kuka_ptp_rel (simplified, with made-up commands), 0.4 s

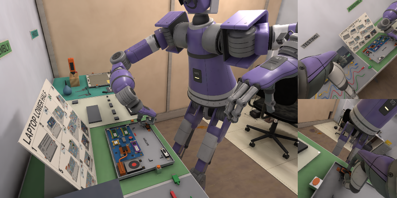R joints 79 34 -92 100 97 -81 -101, 298 -80 13, 1 -2 -100, -96 28 -2, 4, tips 18 33 107, 19 59 108, 7 45 62, -10 43 56. L joints 86 116 -58 127 112 -55 -14, 324 381 316, 0 0 -100, -90 44 0, 96, tips 15 12 123, 21 -106 124, 4 -106 125, -13 -107 122. Torso joints 476. Base. Camera 750 538 528, -54 -72 -43, -80 60 -1

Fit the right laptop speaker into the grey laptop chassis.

R: PTP_REL {A1 1.11, A2 0.73, A3 0.85, A4 2.07, A5 0.95, A6 -1.11, A7 1.48}
R: GRIP(8.6)
R: SET_thumb({thumb_x -0.1, thumb_y -1.1, thumb_z 0.0})
R: SET_index({index_x -1.1, index_y 5.8, index_z 0.0})
R: SET_middle({middle_x 0.0, middle_y -1.0, middle_z 5.1})
R: SET_ring({ring_x 0.0, ring_y -1.0, ring_z 4.1})
